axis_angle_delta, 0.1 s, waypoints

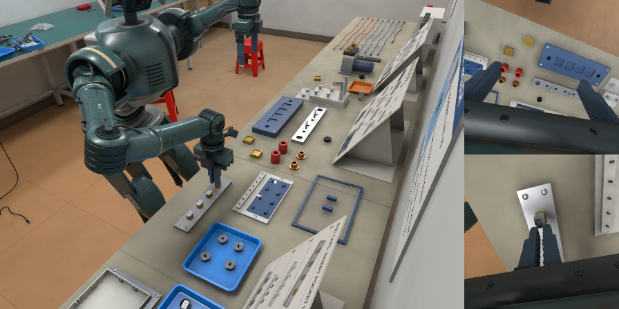R 367 -171 51, -1 0 -100, 99 -13 -1, 6. L 344 172 322, 0 0 -100, 0 100 0, 110. Base. Camera 740 -846 725, -33 73 -60, 92 40 -3

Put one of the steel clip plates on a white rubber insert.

right position: 0.1 -0.2 -0.8; rotation: -0.46 -0.46 -0.76 0.5; gripper: 0.7
left position: 0.0 -0.1 0.0
base: 0.1 -0.1 0.0
